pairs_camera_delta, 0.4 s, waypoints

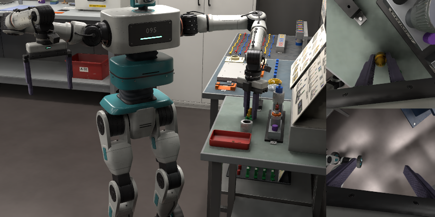R -398 -73 1612, 1 93 37, -89 17 -42, 128. L 377 29 1965, 1 93 37, 67 26 -69, 29. Base. Camera 771, -1 -93 -37

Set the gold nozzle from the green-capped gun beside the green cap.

R: position x=+0 y=+0 z=+0 | L: position x=+0 y=+2 z=+1 rotation rx=-0.1 ry=+0.0 rz=+0.1 grip=+19 | base forward=+0 left=+0 turn_left=+0.0
